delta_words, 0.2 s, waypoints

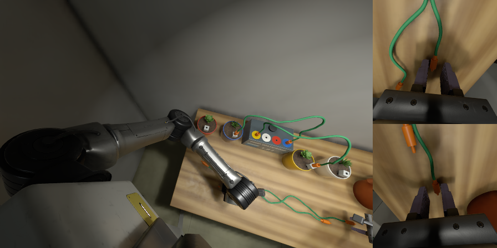R 695 679 -177, -1 100 0, 26 0 97, 25. L 182 679 -43, 0 100 0, -24 0 -97, 25. Head 45 69. Camera 731, 0 93 36, 100 0 0

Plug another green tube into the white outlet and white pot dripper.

R down 26 away 1 tipaway 0 L down 26 tipaway 0
